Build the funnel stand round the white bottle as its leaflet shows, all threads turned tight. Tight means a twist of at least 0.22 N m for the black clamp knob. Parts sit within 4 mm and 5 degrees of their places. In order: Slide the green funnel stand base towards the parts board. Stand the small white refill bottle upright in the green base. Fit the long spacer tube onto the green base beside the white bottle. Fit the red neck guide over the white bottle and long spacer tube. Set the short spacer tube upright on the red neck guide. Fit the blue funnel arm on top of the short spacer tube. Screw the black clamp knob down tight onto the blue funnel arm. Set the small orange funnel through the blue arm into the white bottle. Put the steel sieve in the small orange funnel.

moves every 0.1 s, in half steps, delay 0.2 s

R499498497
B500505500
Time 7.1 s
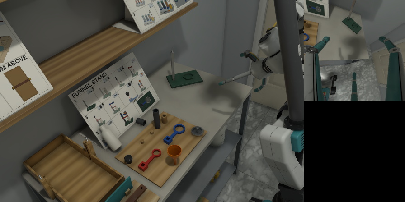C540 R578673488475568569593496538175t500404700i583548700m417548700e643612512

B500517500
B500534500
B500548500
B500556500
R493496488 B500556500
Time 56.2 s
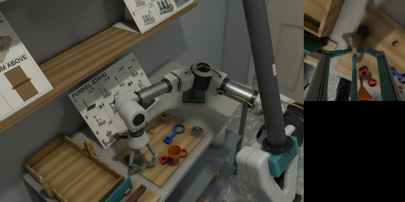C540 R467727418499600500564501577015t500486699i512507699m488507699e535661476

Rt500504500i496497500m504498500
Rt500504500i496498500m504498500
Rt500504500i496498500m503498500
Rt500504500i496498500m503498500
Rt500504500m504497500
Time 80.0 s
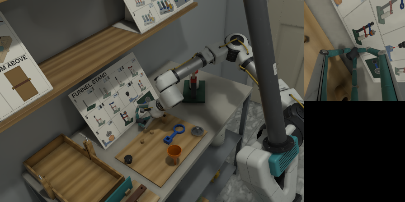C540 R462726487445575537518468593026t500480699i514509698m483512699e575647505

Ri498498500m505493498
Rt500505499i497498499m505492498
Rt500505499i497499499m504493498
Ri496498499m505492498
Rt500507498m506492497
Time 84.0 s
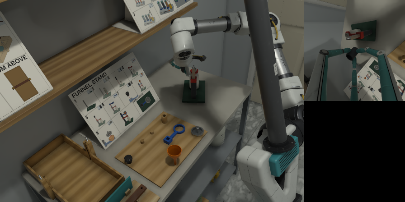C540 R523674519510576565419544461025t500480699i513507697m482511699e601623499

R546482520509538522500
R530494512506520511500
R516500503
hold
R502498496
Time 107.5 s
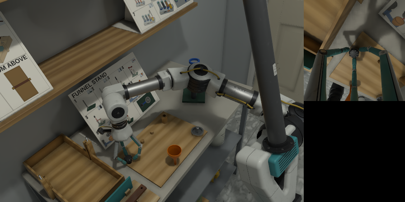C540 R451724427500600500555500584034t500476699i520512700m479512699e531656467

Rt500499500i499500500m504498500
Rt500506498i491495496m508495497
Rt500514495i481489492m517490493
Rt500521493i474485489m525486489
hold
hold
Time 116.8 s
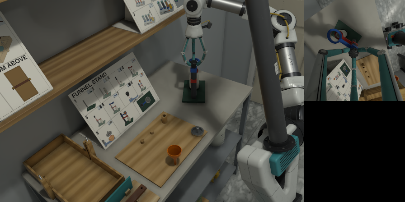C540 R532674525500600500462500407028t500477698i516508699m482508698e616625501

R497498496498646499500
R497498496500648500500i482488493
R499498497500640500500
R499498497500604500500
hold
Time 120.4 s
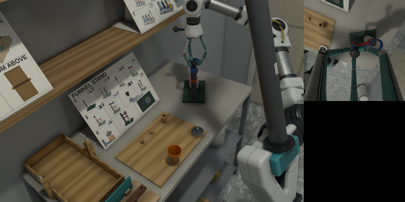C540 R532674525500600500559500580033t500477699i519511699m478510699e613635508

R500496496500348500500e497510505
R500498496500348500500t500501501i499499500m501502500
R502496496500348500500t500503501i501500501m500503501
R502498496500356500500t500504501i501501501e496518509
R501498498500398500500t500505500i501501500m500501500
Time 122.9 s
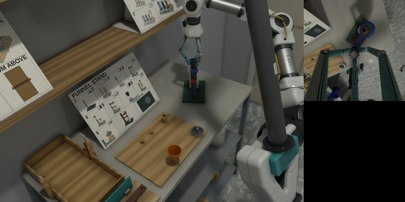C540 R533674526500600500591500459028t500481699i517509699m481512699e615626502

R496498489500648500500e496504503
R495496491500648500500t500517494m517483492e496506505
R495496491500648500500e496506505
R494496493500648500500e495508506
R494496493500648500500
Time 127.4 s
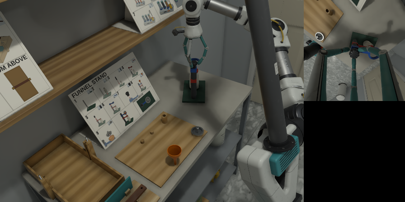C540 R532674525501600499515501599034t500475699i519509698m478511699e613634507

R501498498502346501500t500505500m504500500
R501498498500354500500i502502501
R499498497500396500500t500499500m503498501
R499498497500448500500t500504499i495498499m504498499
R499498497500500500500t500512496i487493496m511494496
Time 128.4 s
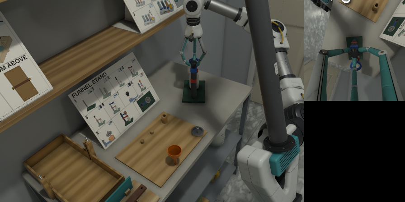C540 R532674525500600500438500578029t500479699i518510699m483510699e613636508

R497496496501646498500t500516495i482489493m517489493
R497496496501648498500m518489493e501480487
R497496496500648500500t500517495i481489493m519489493
R499496497500648500500t500517495i481488493m521488492
R499498497500648500500
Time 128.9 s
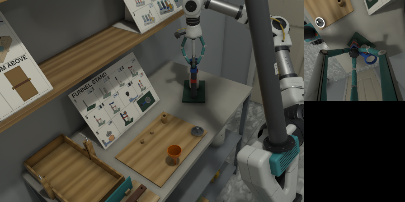C540 R532674525501600499538500592028t500479699i517510698m482510699e614631505

R499498497501648498500
R497496496501648498500
R497496496501648498500
R499496497501650498500
R499498497501650498500i480487492m520486491e502486490
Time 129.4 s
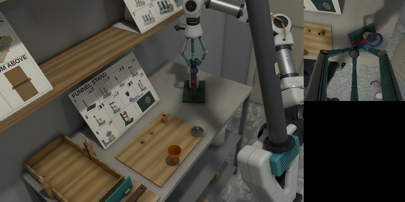C540 R532674525501600498596500528028t500480699i518510699m482511699e614628504

R499498497501650498500
R499496497501648498500
R499496497501648498500
R499496497501648498500e501504503
R499498497501648498500
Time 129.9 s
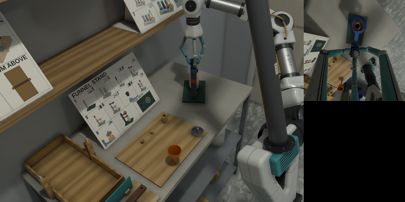C540 R532674525500600498575499434028t500480699i518510699m483511699e615625501

R499498497500648500500
R499498497501648498500e500508504
R499496497501648498500
R499498497501648498500e497508505
R499496497501648498500t500510497i485492495m512489495e500508504
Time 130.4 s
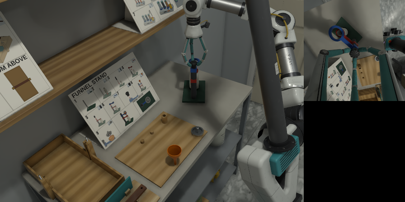C540 R532675525500600499485499401028t500480699i519510699m483511699e616625501

R500496496503648499500t500512497i482491494m513487495
R499498497501650498500t500511497i484492495m511489495
R499498497501650498500e499504502
R499498497500642500500t500513496i483490494m514489494
R499498497500604500500t500512497i485492495m512491495
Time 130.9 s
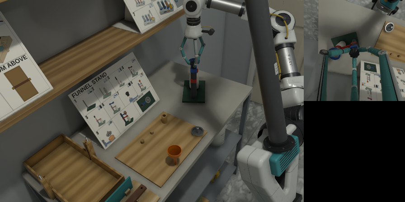C540 R532675525500600499405500469029t500479699i518510699m482510699e616624501

hold
hold
R499496497500508500500i486492495
hold
hold
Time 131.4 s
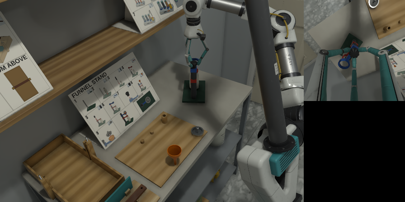C540 R532675525500600499401500514029t500479699i518510699m482510698e616624501

R500498496502484501500t500509498i489494497m509493497
R500498496502466501500t500503499i496498499m503498499
R500498496502440501500t500499500i501500500m500501500
R499498497500418500500t500499500i502500500m500501500
R501498498500392500500t500498500i502501500m499501500
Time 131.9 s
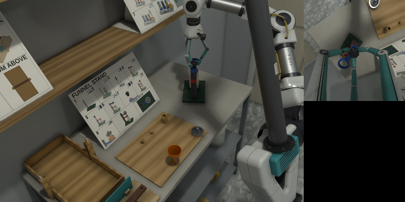C540 R532675525499600500400499500031t500477699i518511699m481510699e616625501

R501498498500370500500i502501500m499501500e495522515
R501496498501356503500
R502496496501350503500m499501500
R500496496501348503500t500499500i501501500m499501500
R499498497502346501500m498501500e491520514
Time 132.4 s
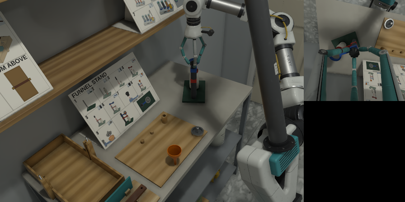C540 R532675525499600499426499433035t500475699i521512699m480511699e616629504

R499498497500346500500m499501500
R499498497502346501500
R500498496502346501500
R500498496502346501500
R502498496502346501500e495520511
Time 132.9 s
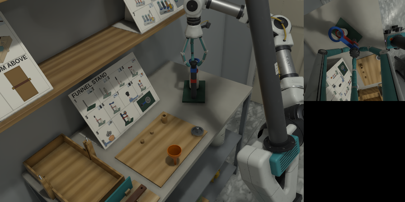C540 R532675525499600499520499402038t500474699i522512699m478512699e615633506

R499496497499346502500
R501498498500348500500
R499498497500346500500e494508504
R500498496501346503500e497500501
R500496496501346503500
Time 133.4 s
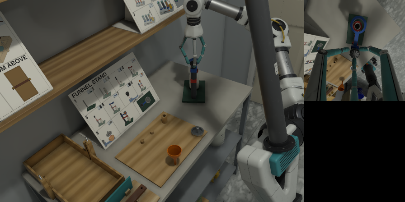C540 R532675526500600498594500467038t500474699i522512699m478512699e613636508

R500496496501346503500
R499498497499346502500e496500500
R499498497500346500500
R500496496502348501500e498498499
R500496496501346503500
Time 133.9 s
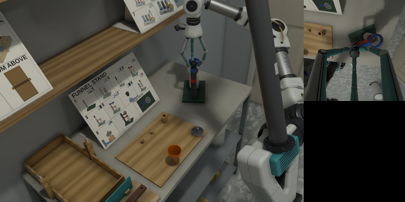C540 R532675526500600498576501565038t500474699i522512699m478512699e613635508

R501498498501346503500e500498500
R501498498500346500500
R502498496502346501500t500502500i498499500m501499500
R500496496502346501500t500505500i496498500m503498500e492512507
R499498497500354500500
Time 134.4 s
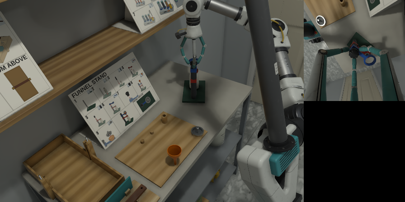C540 R532674525500600499473501596037t500475699i522512699m478512699e613635508

R499498497500396500500t500500501i496498500m503498500
R499498497500448500500i500500501m504498501
R499498497500500500500t500505498i497498499m504499499
R502498496500540500500t500513496i489493496m512494496e501496498
R500498496500580500500t500515495i484491494m514492494
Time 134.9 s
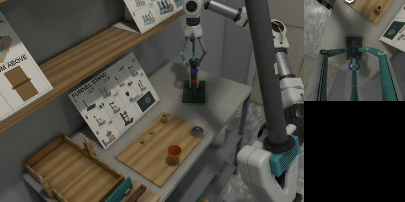C540 R532675526500600500421500561032t500476700i519511700m481510700e612637509

R500496496500612500500m513491495
R499496497500632500500m513490495e500490496
R499496497501642498500
R499496497501646498500e502486492
R499496497501648498500
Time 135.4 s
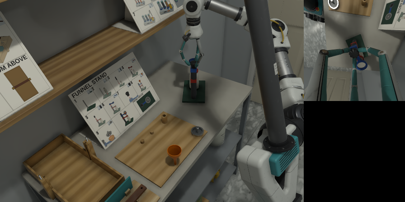C540 R532675525500600499470501595028t500479699i517510699m483511699e613635508

R499496497500648500500i484491494m515489494
R500496496500648500500t500514496e503486493
R500496496500648500500t500515496i483490494m517488493
R500496496500650500500t500517495i481488493m519486492
R498496495500650500500m520486492e502486492
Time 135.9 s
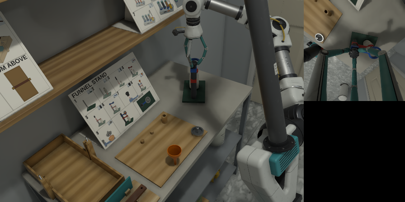C540 R532675526500600499571501570028t500479699i517511699m482511699e614632506

R497496496499648497500i480487492
R497496496499648497500m521485491
R497496496501648498500e503484488
R499496497501648498500m520484491
R499496497500648500500e504478486
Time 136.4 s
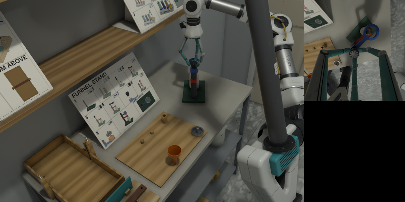C540 R532675525500600498598500478028t500480699i517511699m482511699e615628504

R499496497500648500500e503490495
R497496496500650500500
R497498496501650498500
R497496496501650498500e497508505
R497496496501648498500
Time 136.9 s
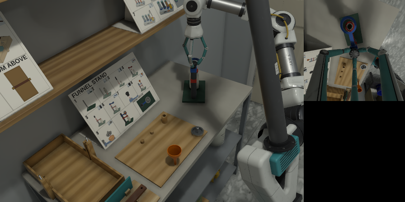C540 R532675525499600499543499410028t500480699i517511699m483511699e616625501

R499496497500648500500
R499496497500648500500e497508505
R499496497500648500500i478488492m518483492
R499498497498648499500e495508506
R499496497499648497500e496508505
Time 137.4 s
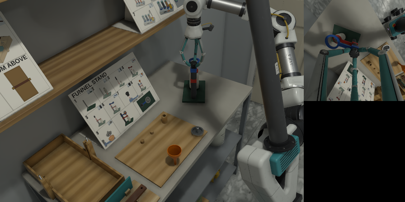C540 R532675525499600500439499420028t500479699i518510699m483511699e616625502

R499496497501648498500
R498498499501642498500
R499496497500604500500
R501496498500562500500
hold
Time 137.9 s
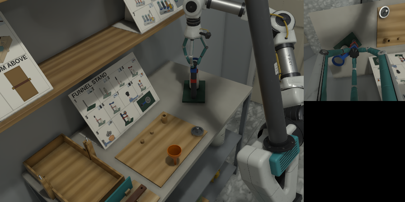C540 R532675525500600500400500496028t500479699i517510699m482510699e616624501

hold
hold
hold
R499496497500484500500t500513496i485491495m515488494
R499496497500466500500t500504499i495497499m505496499
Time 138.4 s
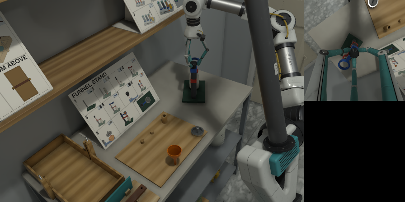C540 R532675525500600499401500514028t500479699i517510699m482510699e616624501

R499496497500440500500t500499500i501500500m499500500
R501498498500418500500t500499500i501500500m499501500
R501498498502394501500t500499500i502501500m499501500e496518514
R501498498502374501500t500498500m499502500
R500496496502362501500i501500500m498501500
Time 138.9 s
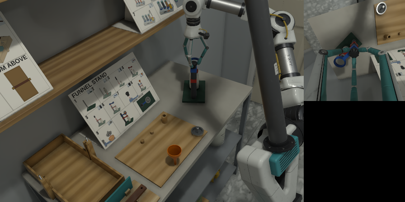C540 R532675525500600499403500475033t500476699i519512700m480510699e616626502

R500496496500356500500t500499500e495524515
R499498497500354500500t500501500
R499498497500354500500t500501500i502500500m500501500
R500498496500354500500m500501500e495518511
R502498496500354500500t500499500
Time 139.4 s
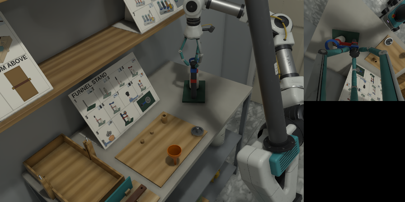C540 R532675525500600499464499407036t500475699i521513700m479511699e615630505

R499496497500354500500m499501500
R499496497500354500500
R499496497500354500500i501501500
R500498496501352503500e497520512
R502496496501352503500
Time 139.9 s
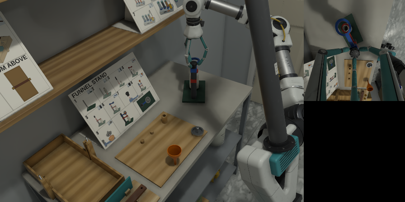C540 R532675526500600499558499419038t500474699i522513700m478513699e614633507

R502496496501354503500
R501498498500354500500e495512506
R499498497500354500500e497502501
R500496496500354500500
R500496496502354501500e496504503
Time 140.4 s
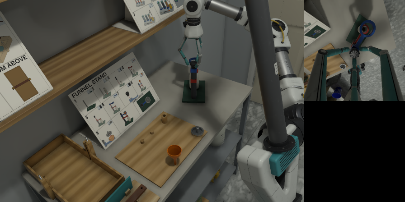C540 R532675526500600499599500514039t500474699i523513700m478513699e613635508

R500498496502354501500
R499498497500352500500e500502500
R500496496500352500500
R500496496500354500500e497502501
R499496497499354502500e499504502
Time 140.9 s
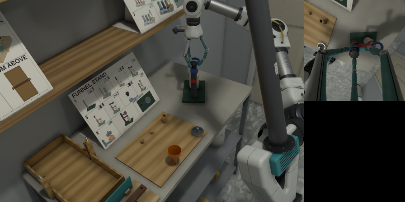C540 R532675525500600500542500591039t500474699i523513700m478513699e613635508

R501498498500354500500t500502500i497498500m502499500e500500500
R501496498500354500500t500505500i495497500m504498500
R500496496502360501500m504498500e498506504
R500498496500396500500t500499500i495497500m504498500
Rt500499500i495497500m499500500
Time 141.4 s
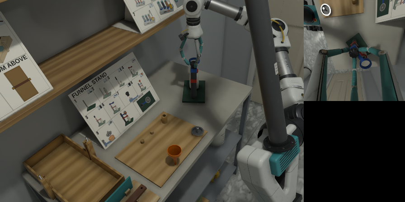C540 R532674525500600500449500586032t500477700i518511700m480511700e613635508

Rt500505499i496497498m504498499
R500498496500492500500t500512497i488492495m513493496
Rt500515496i483489493m518490494
Rt500513496i484489494m516491494
R499498497500508500500
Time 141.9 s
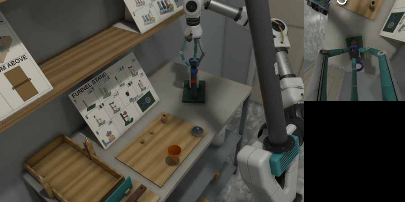C540 R532675525500600500435500576029t500479699i516511699m482510699e613636508

R499498497500544500500
R499500497500588500500e502494496
R500502496500622500500
R500502496500638500500
R500504496500644500500t500514496i482489493m517489494
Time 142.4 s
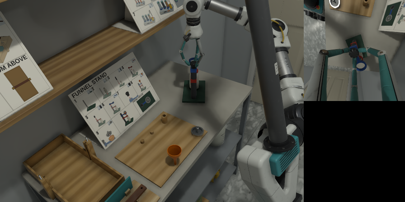C540 R532675525500600499465500594028t500479699i517511699m482511699e614635508

R499506497501646498500t500516495i480487492m519487492e505490494
R499506497501648498500t500517495i477486491m522485492
R499508497501648498500
R499508497500648500500m521485491e506486492
R499508497500646500500i479486492
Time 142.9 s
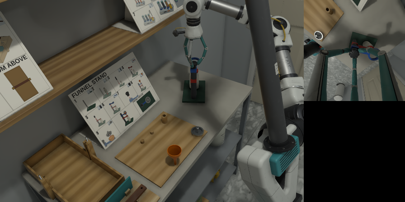C540 R532675525500600500566500575028t500480699i516511699m482511699e614632506

R497508496500646500500
R497508496500646500500
R497508496501648498500e502488492
R497506496501648498500e501484489
R497506496501648498500
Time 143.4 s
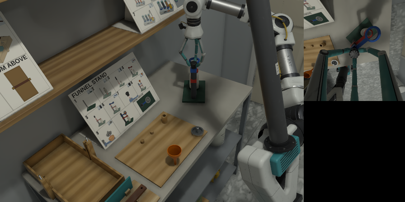C540 R533675525500600500600500496028t500480699i517511699m483511699e615628504

R497508496500648500500i478487492
R496508498500646500500e502502501
R496506498500646500500
R496508498500646500500e497508505
R498508499500648500500e499508506
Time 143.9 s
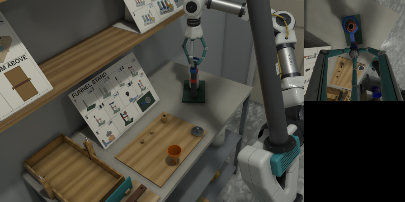C540 R532675525500600500551500414028t500479699i517511699m483511698e615626502

R498508499500648500500
R498508499500648500500i476488491m519485492e499508506
R498508499500648500500e500506504
R498508499500648500500e501504503
R499506497498648499500e501512507
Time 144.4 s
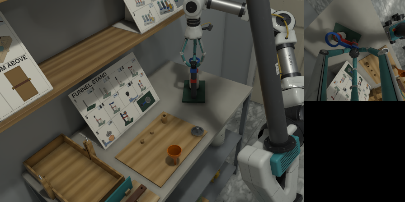C540 R532675525500600500456500410028t500479699i518510699m484511698e616625502

R499508497498648499500i475491491m517484493
R501508498498648499500
R502506496500640500500i473493491m515482493
R500506496501604498500t501518494i472495491m513480493
R499506497501562498500t501518494i471500492m511475493
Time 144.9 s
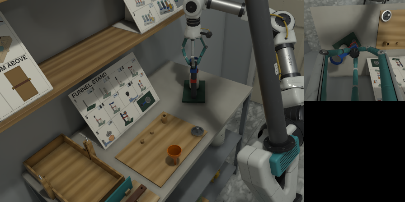C540 R532676525500600499401500487028t500479699i519505698m487515698e616625501

Rt501518494i471503492m510472492
Rt501518494i472506492m509470492
hold
hold
R501498498500500500500
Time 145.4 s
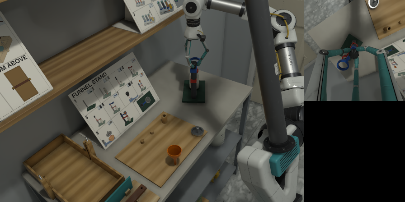C540 R532676525500600499401500513026t500479698i517503698m487517698e616624501

Rt501518495i473506493
Rt501518494
Rt501518494
R501498498500500500500t501518494
R501498498t501518495i474506493
Rt501518495
Rt501517495
Rt501516494i476503493m513473492
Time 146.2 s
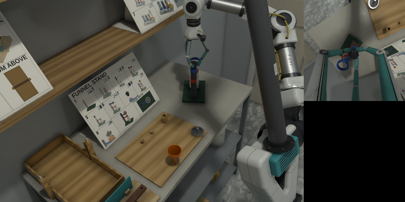C540 R532675524500600499401500512026t500480698i516503698m486517698e616624501

Rt501508497i490500497m506486497
Rt500500501i500501500m500500501
Rt500499500i501501500m499500500
Rt500499500i501502500m498500500
Rt500498500m497500500
Rt500497500i501502500m496500500
Rt500493500i508509500m492500500
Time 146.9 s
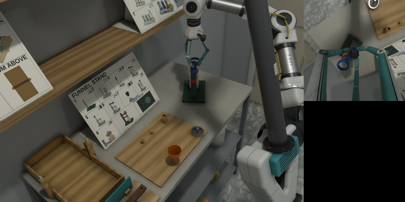C540 R532675525500600499401500512032t500478699i519504698m484519699e616624501

Ri509512501m493498501
Rt500496501i505508501m495497501
Rm497497501
hold
Rm499499500
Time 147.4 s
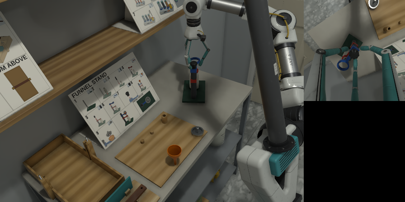C540 R532676525500600499401500512047t500470699i527515699m476517700e616624501

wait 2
R498480499500502500500
R498466499
R494460484502496501500
R491468463504486502500
R487484434507464503500
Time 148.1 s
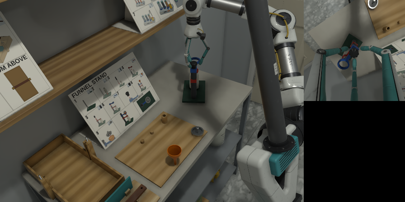C540 R532672525500600499401500513047t500470700i526515699m474515700e615623500

R483498415510440507500
R484508408514420509500
R484514413516410508500t500497500i502501500m497501500
R486516418519406507500t500492500i507504500m493504500
R485516420520404505500t500487500i511507500m488506500e514524518
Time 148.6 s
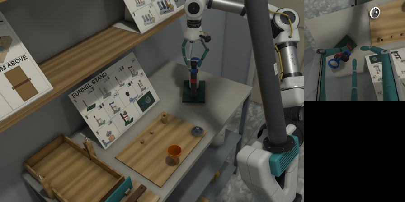C540 R529671511495600505403496474048t500469700i527515699m474516700e619622499

R487516421521404503500t500488500i511507500m489506500e509524518
R487516421523404502500
R487516421525406499500
R487516421526406497500
R487516421527408495500e483522516
